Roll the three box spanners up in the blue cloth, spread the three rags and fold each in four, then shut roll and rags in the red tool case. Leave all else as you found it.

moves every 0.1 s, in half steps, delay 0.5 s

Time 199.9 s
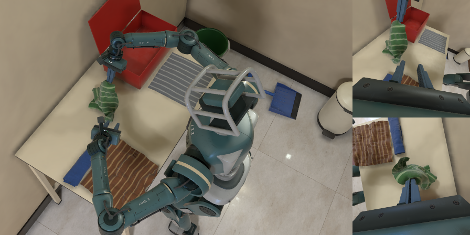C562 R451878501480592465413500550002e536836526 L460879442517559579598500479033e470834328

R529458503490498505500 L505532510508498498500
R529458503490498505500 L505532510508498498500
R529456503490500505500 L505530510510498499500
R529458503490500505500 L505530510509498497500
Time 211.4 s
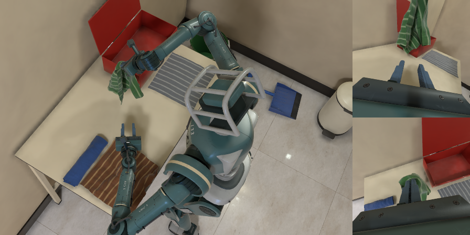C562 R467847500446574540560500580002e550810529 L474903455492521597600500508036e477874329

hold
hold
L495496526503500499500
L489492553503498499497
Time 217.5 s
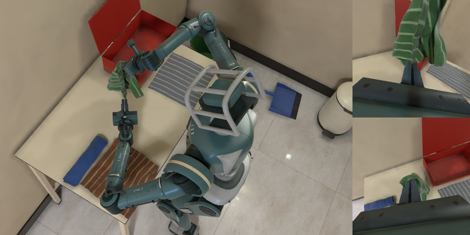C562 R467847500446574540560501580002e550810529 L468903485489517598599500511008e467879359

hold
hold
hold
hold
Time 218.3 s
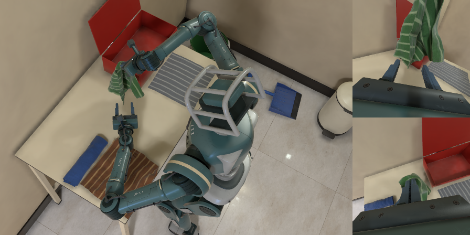C562 R467847500446574540560500580002e550810529 L468902481489517598599500511058e467878354

hold
hold
hold
L499500502
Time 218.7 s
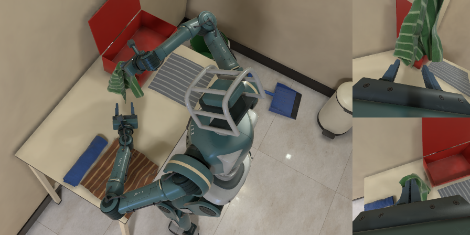C562 R467847500446574540560500580002e550810529 L468902481489517598599500511058e467878354

hold
L500500500
hold
hold
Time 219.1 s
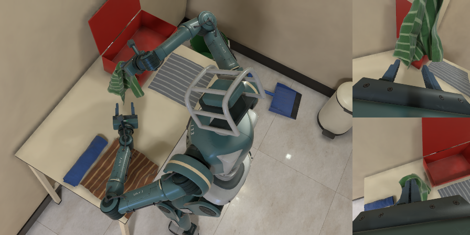C562 R467847500446574540560500580002e550810529 L468902481489517598599500511058e467879354

hold
hold
hold
hold
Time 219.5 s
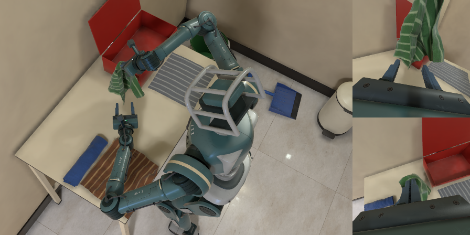C562 R467847500446574540560500580002e550810529 L468902481489517598599500511058e467879354

hold
hold
hold
hold
hold
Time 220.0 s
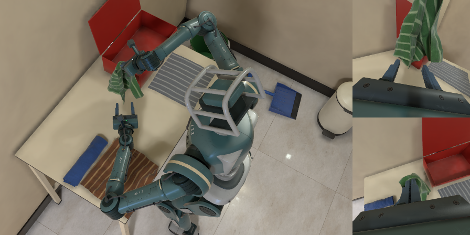C562 R467847500446574540560500580002e550810529 L468902481489517598599500511058e467879354

hold
hold
hold
hold
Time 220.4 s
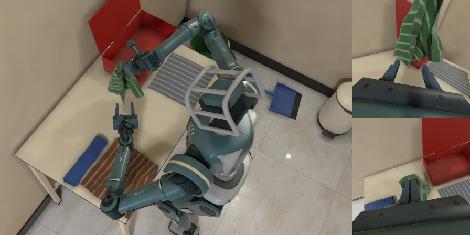C562 R467847500446574540560500580002e550810529 L468902481489517598599500511058e467879354

hold
L496502509
L490504520500500500497
L491506525
L492506523
L496504514
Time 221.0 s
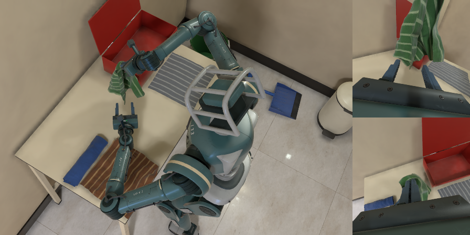C562 R467847500446574540560500580002e550810529 L468902481489517598599500511058e467879354

hold
hold
L500500500500500500489
hold
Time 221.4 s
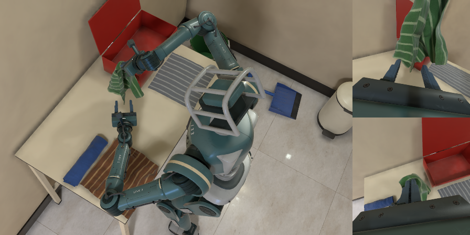C562 R467847500446574540560500580002e550810529 L467903485489517598599500511055e467879358

hold
hold
L500500500500500500484
hold
hold
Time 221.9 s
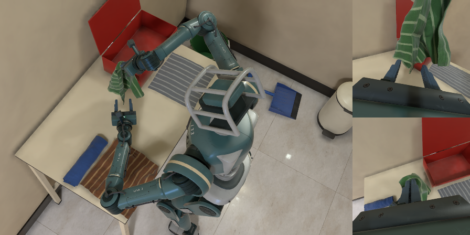C562 R467847500446574540560500580002e550810529 L466904486489517598599500511049e467880360

hold
L500500500500500500484
hold
hold
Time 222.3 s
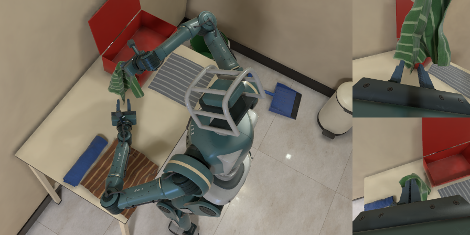C562 R467847500446574540560500580002e550810529 L466904486489517598599500511031e467880360

hold
L500500500500500500488
hold
hold
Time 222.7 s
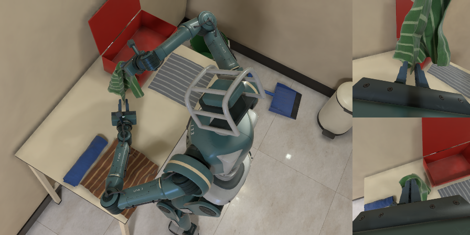C562 R467847500446574540560500580002e550810529 L466904486489517598599500511015e467880360

hold
hold
hold
hold
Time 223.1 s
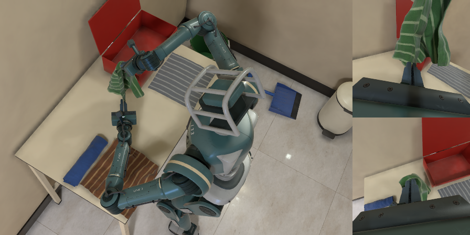C562 R467847500446574540560500580002e550810529 L466904486489517598599500511002e467880360

hold
R501504506499490497500 L495492497497506501500
R501508510499478497500 L489484491492512502500
R504510512498472499500 L488482490490516501500
R504512512498472499500e535514527 L489482491492516502500
R502510511500472500500 L489480491492516502500
R502508508500472500500 L490480489492516502500
R503510509499472497500 L488482490492516502500
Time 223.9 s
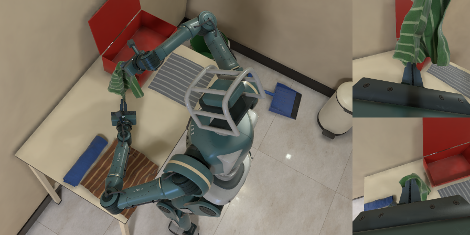C562 R467847500446575538558500582002e551810529 L466903486491518598600500509002e466878359

R504510512499472497500 L488482490491516499500
R504510512500472500500 L490480489491516499500
R505510510498474499500 L490480489492514502500
R503510509499474497500 L489482491492514502500
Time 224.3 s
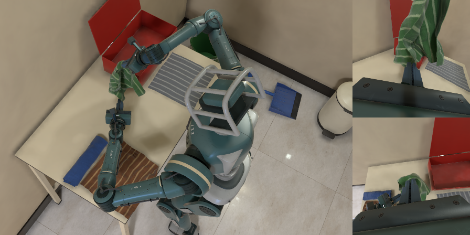C562 R468849503439575526539500592002e558814536 L463899484502524597600501497002e461865359

R502510511501472498500 L488482490492516502500
R504510512498472499500 L490480489490516501500
R505510510498472499500 L490480489489514502500
R505510510500472500500 L490480489488510504500
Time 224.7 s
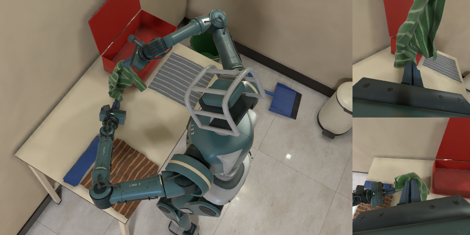C562 R468852505436576512518500598002e565819540 L461895481514530594599501485002e458855359

R505510510500472500500 L490480489487506506500
R505512510499472497500 L489480488486506507500
R506512513501472498500 L490478486484506506500
R506510513501474498500 L490478489484506506500
